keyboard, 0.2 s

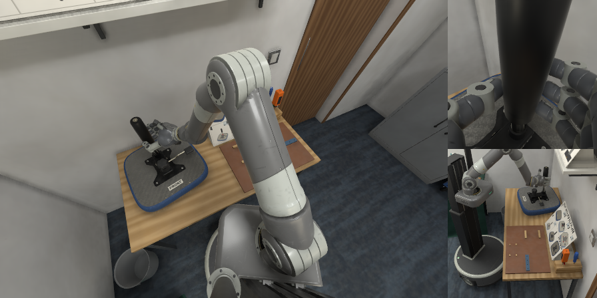R -363 658 483, -89 41 19, 20 -2 98, 42, tips 0 -33 175, 30 31 178, 0 33 178, -30 28 178. Base. Head 5 57. Camera 933, 0 84 54, 100 0 0

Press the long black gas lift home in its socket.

> f6 s1 x14 ring 0 1 1
